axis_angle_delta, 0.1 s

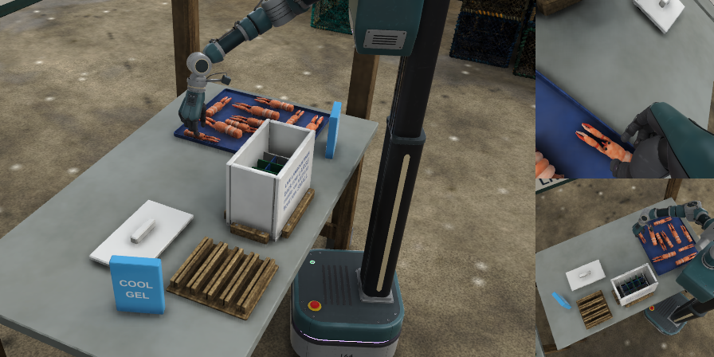R 552 -172 49, -11 -30 -95, 32 89 -32, 15, tips 15 26 125, 15 68 125, 6 44 74, -10 40 66, -21 39 60. Base. Camera 316 1521 1063, 0 -81 -58, -100 -3 4

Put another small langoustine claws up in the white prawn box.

position: -0.1 -0.3 -1.0; rotation: -0.98 0.20 -0.05 0.7; gripper: 1.4; thumb: 0.0 -0.1 0.0; index: 0.0 0.0 0.0; middle: 0.0 0.0 0.0; ring: 0.0 0.0 0.0; little: 0.0 0.0 -0.1
base: 0.0 0.0 0.0
